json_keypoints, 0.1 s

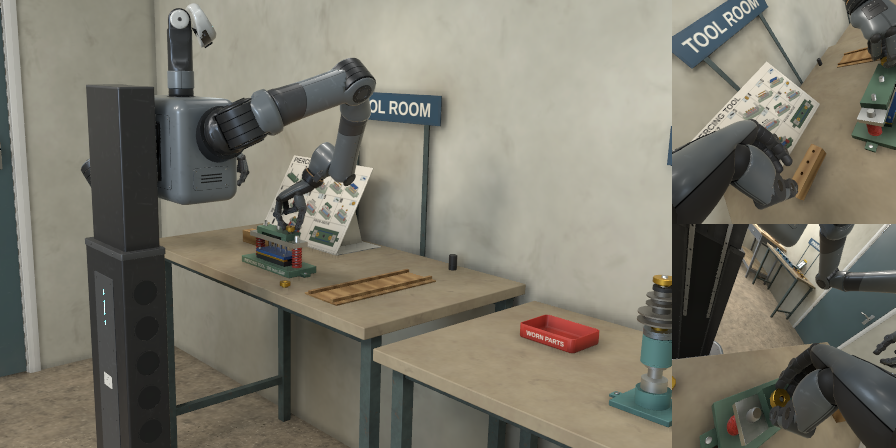R 401 28 938, 0 0 -100, -60 80 0, 21, tips 16 26 123, 25 63 125, 6 64 124, -13 40 61. L 438 387 1016, 0 0 -100, -89 46 0, 18, tips 17 -29 124, 25 -64 125, 6 -64 125, -13 -40 67. Base. Camera -890 -1736 1393, 62 75 -20, 77 -64 1
{"right": {"points": [400.5, 28.0, 1057.6, 413.2, 11.2, 937.6, 388.4, 44.3, 937.5], "thumb": [16.0, 25.6, 123.3], "index": [25.0, 63.3, 124.6], "middle": [5.6, 63.6, 124.3], "ring": [-13.2, 40.5, 61.0]}, "left": {"points": [437.7, 387.2, 1135.9, 420.6, 395.7, 1015.9, 454.6, 378.1, 1015.9], "thumb": [16.9, -29.2, 123.9], "index": [25.1, -64.2, 124.5], "middle": [5.6, -63.8, 124.7], "ring": [-13.1, -40.5, 66.6]}, "base": [0.0, 0.0, 0.000]}

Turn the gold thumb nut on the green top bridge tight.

{"right": {"points": [399.2, 29.7, 1057.5, 402.3, 17.0, 937.4, 397.8, 43.0, 937.5], "thumb": [17.6, 39.0, 120.3], "index": [24.1, 56.6, 122.8], "middle": [5.6, 56.4, 121.6], "ring": [-13.2, 40.5, 58.0]}, "left": {"points": [437.9, 387.6, 1135.6, 421.0, 396.1, 1015.6, 454.5, 378.7, 1015.6], "thumb": [17.0, -28.6, 123.9], "index": [25.0, -64.3, 124.5], "middle": [5.6, -63.7, 124.8], "ring": [-13.2, -40.4, 66.7]}, "base": [-0.2, 0.0, 0.001]}
